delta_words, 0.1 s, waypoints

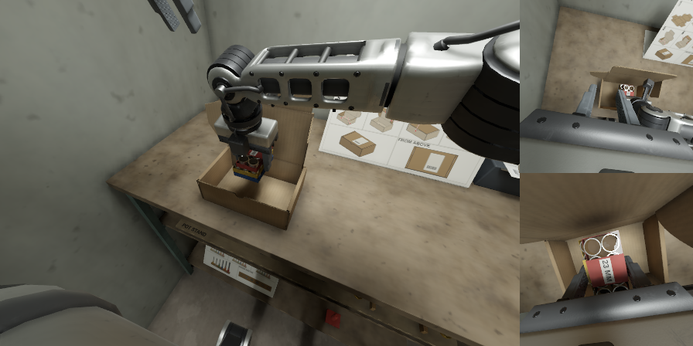R -15 298 340, 10 97 22, 91 -1 -40, 61. L -124 42 387, 23 87 44, 89 0 -46, 36. Base. Head 19 45. Camera 414, 0 70 71, 100 0 0

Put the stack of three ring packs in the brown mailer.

R right 1 down 29 near 2 cw 1 close 2 L right 0 tipaway 0 B501500500 E498500
